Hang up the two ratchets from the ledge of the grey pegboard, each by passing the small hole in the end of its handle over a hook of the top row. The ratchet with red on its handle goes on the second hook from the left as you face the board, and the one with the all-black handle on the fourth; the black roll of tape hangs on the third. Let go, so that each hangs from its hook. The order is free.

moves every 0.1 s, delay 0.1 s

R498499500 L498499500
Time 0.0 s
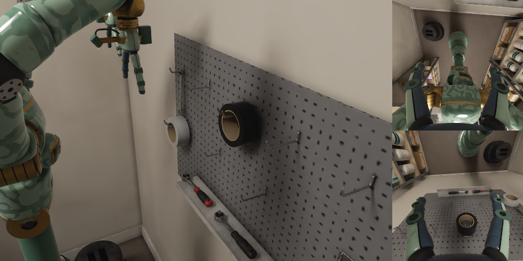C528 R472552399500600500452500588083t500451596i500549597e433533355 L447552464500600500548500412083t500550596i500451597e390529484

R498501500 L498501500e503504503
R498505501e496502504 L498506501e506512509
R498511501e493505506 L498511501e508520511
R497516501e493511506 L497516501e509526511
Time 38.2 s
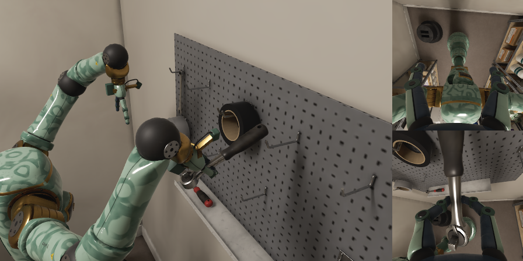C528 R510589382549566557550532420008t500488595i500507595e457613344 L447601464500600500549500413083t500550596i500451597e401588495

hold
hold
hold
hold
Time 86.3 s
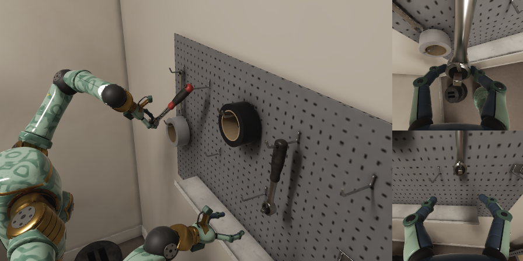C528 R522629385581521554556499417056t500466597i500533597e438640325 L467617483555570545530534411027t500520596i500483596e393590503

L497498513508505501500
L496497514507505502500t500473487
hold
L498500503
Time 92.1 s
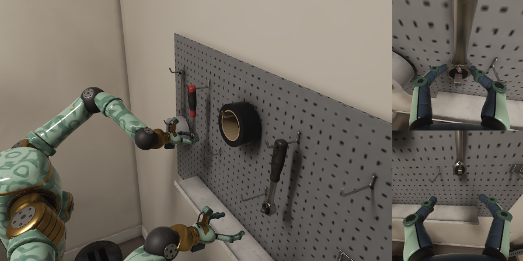C528 R522629384581521554556499417056t500466597i500533597e438640325 L499629482580526554556500417027t500520596i500483596e415603497

L499499501498500504500
L499499501498500504500
L499501501
L499502502
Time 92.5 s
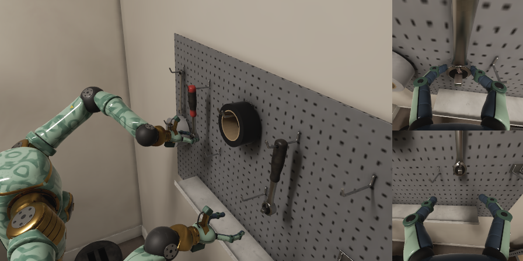C528 R522629384581521554556499417056t500466597i500533597e438640325 L499629482579532552555501417027t500520596i500483596e415603497

hold
L499502501
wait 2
L494502499
L489502496
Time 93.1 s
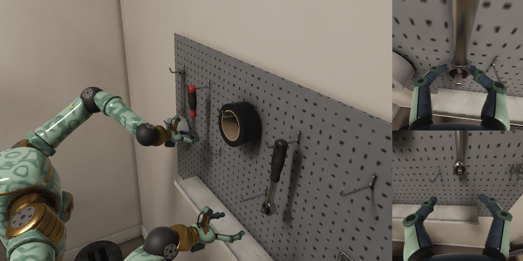C528 R522629384581521554556499417056t500466597i500533597e438640325 L499629482579532552555501416027t500520596i500483596e415603497

L486501494
L485501494
L487500495
L490499496
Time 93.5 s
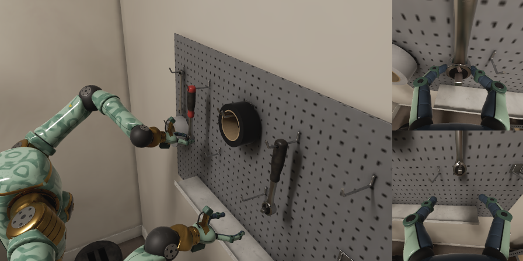C528 R522629385581521554556499417056t500466597i500533597e438640325 L494629480579532552555501416027t500521596i500483596e414602498

L493499498
L496499499
hold
L498498500
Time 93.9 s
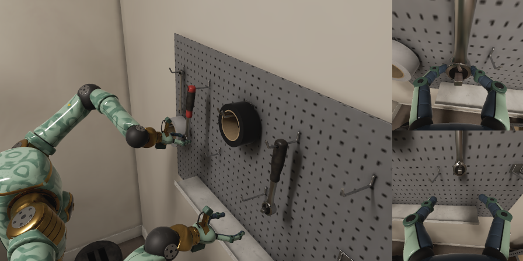C528 R522629385581521554556499417056t500466597i500533597e438640325 L492629478579533552555501416027t500520596i500483596e413601498

L498499501
hold
L501501503
L506502505
L509502506
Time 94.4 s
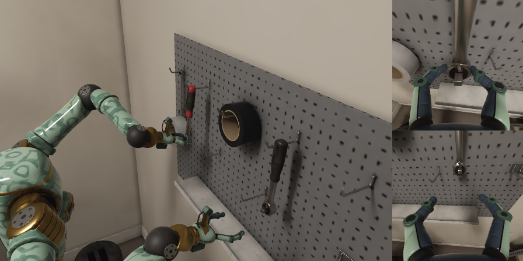C528 R522629384581521554556499417056t500466597i500533597e438640325 L493629479579532552555501417027t500520596i500483596e413601498

L510502507
L509502506
L507502505
L503502503500500501500
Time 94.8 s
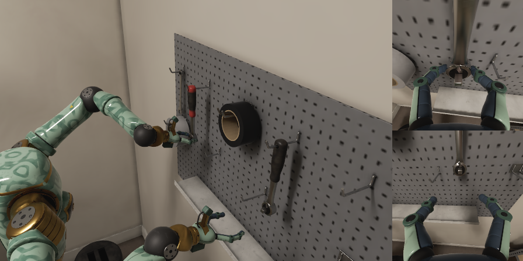C528 R522629384581521554556499417056t500466597i500533597e438640325 L498629482579532552555501417027t500521596i500483596e415603498

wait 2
Lt500479493i500531483
Lt500493498i500512496
L499503501t500501500i500499500
Lt500503500i500497500
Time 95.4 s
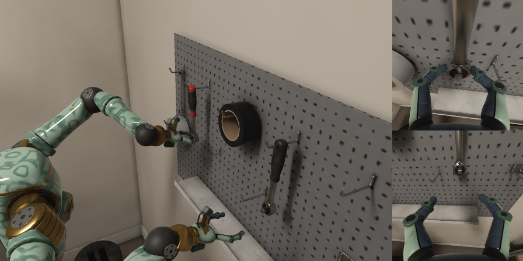C528 R522629384581521554556499417056t500466597i500533597e439640325 L499629482579533552555501417028t500521596i500482597e415603497

Lt500504500i500496500
Lt500514500i500484500
Lt500511500i500486500
Lt500507500i500490500
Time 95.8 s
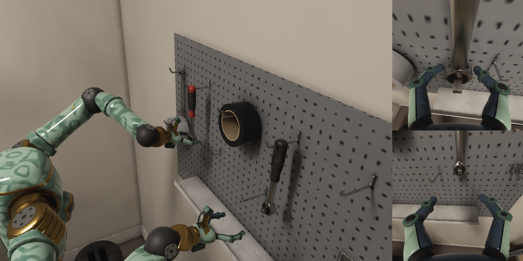C528 R522629385581521554556499417056t500466597i500533597e438640325 L499630482579533552555501417046t500530596i500473597e415604497

hold
hold
hold
L493499498
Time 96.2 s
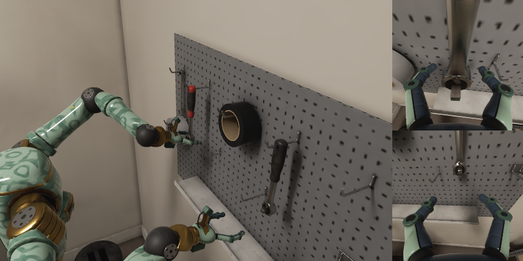C528 R522629384581521554556499417056t500466597i500533597e438640325 L499630482579533552555501417056t500534596i500467597e415603497

L488499495e497494498
L482499493
L477499489
L471498485
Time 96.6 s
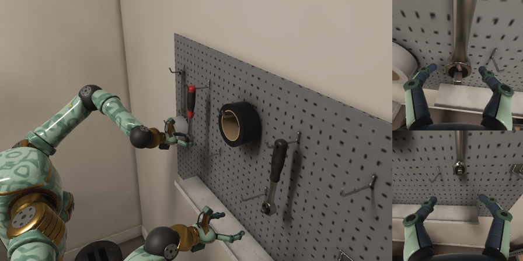C528 R522629384581521554556499417056t500466597i500533597e438640325 L493630479579533552555501417056t500534596i500467597e414601497

L466499484
L468499485
L475499488
L486500494
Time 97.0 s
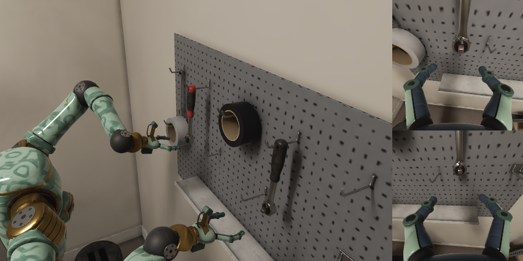C528 R522629384581521554556499417056t500466597i500533597e438640325 L481630472579533552555501416056t500534596i500467597e410598498

hold
hold
hold
L498499500
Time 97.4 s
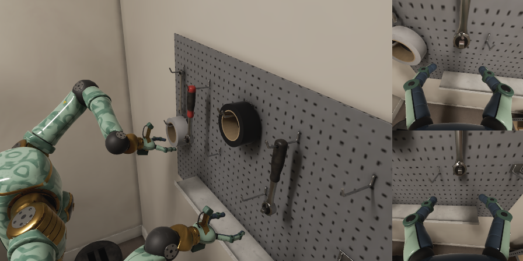C528 R522629385581521554556499417056t500466597i500533597e438640325 L479630471579533552555501417056t500534596i500467597e410597498

hold
hold
hold
hold
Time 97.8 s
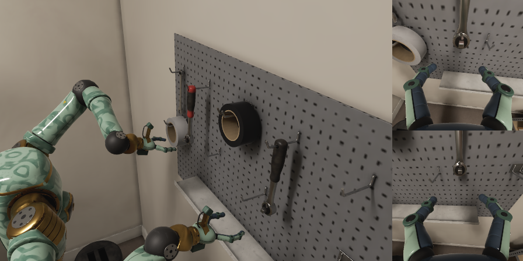C528 R522629384581521554556499417056t500466597i500533597e438640325 L479630471579533552555501417056t500534596i500467597e410597498

hold
hold
hold
hold
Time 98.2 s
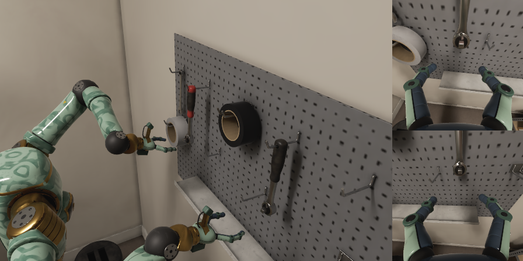C528 R522629384581521554556499417056t500466597i500533597e438640325 L479630471579533552555501417056t500534596i500467597e410597498

done
